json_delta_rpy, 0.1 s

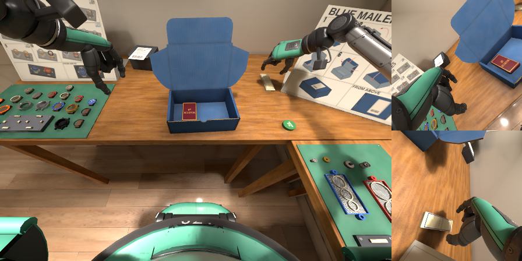R 675 -336 950, 39 -15 -91, 38 92 2, 42, tips 15 8 125, 15 86 126, 6 44 74, -10 41 66, -22 39 60. L 445 221 1056, -1 0 -100, -98 21 1, 39, tips 15 -9 124, 15 -84 125, 6 -43 74, -10 -40 66, -22 -39 60. Base. Head 0 48. Camera 135 0 1273, 56 0 -83, 0 -100 0

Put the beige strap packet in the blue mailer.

{"right": {"position": {"x": -0.3, "y": -1.4, "z": -14.2}, "rotation": {"roll": 0.0, "pitch": 0.0, "yaw": 0.3}, "grip": 0.35}}
